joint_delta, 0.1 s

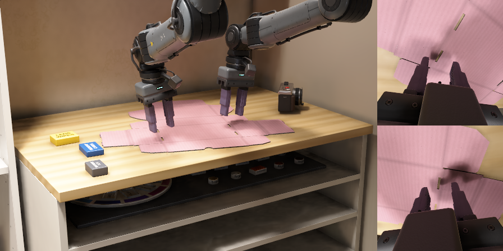R joints 16 -9 -4 58 0 -74 6, 500 -109 45, 0 14 -99, 0 -99 -14, 40. L joints 14 -7 -4 61 -7 -75 12, 490 119 44, 0 -14 -99, 0 -99 14, 40. Torso joints 644. Base. Camera -918 840 527, 83 -47 -29, -50 -87 -1

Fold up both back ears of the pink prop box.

R513499501459500529500500 L513503503461501527496500 B500500500
